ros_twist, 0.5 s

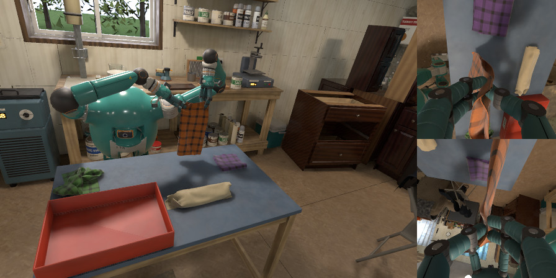R 342 236 312, 12 82 -56, -97 -3 -24, 0, tips 0 -9 144, 12 8 145, -12 7 145. L 339 354 308, 24 -10 -97, 97 2 23, 0, tips 0 5 143, 12 -7 145, -12 -7 145. Base. Camera 1330 -113 689, -79 40 -46, 40 91 11

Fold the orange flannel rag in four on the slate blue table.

right_twist: {linear: {x: 0.057, y: 0.000, z: -0.079}, angular: {x: -0.01, y: 0.10, z: 0.00}}
right_gripper: {position: 0.000}
right_thumb: {thumb_x: 0.000, thumb_y: 0.000, thumb_z: 0.000}
right_index: {index_x: 0.000, index_y: 0.000, index_z: 0.000}
right_middle: {middle_x: 0.000, middle_y: 0.000, middle_z: 0.000}
left_twist: {linear: {x: 0.056, y: 0.005, z: -0.080}, angular: {x: 0.01, y: 0.09, z: 0.00}}
left_gripper: {position: 0.000}
left_thumb: {thumb_x: 0.000, thumb_y: 0.000, thumb_z: 0.000}
left_index: {index_x: 0.000, index_y: 0.000, index_z: 0.000}
left_middle: {middle_x: 0.000, middle_y: 0.000, middle_z: 0.000}
cmd_vel: {linear: {x: 0.000, y: 0.000}, angular: {z: 0.000}}
